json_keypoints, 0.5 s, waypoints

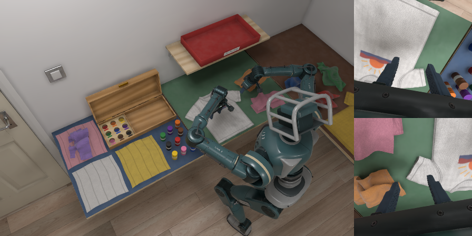R 444 -278 106, 21 -5 -98, 9 100 -3, 55. L 437 25 138, 0 1 -100, 9 100 1, 55. Base. Camera -69 864 1570, 38 -39 -84, -70 -72 2
{"right": {"points": [419.2, -272.2, 223.6, 440.7, -315.3, 107.4, 447.8, -240.2, 105.4]}, "left": {"points": [437.1, 23.7, 258.0, 440.6, 62.2, 138.4, 433.6, -12.1, 137.6]}, "base": [0.0, 0.0, 0.000]}

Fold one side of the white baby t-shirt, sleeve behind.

{"right": {"points": [520.1, -194.0, 177.4, 548.4, -238.7, 63.3, 564.1, -164.9, 63.3]}, "left": {"points": [307.8, -102.9, 188.1, 315.6, -65.8, 68.2, 299.4, -138.6, 67.9]}, "base": [0.0, 0.1, 0.000]}
